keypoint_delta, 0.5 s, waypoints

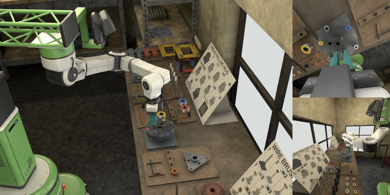R -17 1044 1262, 0 100 0, -18 0 -98, 18. Base. Camera 1962, -3 58 81, 100 5 0

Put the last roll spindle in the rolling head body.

R528487584500499505499499496 B500500500
